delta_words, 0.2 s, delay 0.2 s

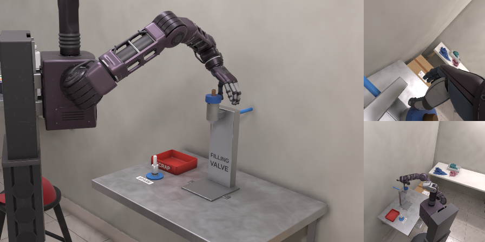R 170 423 1646, 0 100 0, 77 0 -64, 57, tips 22 10 105, 17 79 106, 3 80 105, -10 80 102, -23 81 90. Base. Camera 775, 1 29 96, 100 -3 0

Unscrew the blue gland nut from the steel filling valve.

R left 35 near 8 cw 2 open 19t493481498i500500500m500501500r500499500l500500500 B500500500
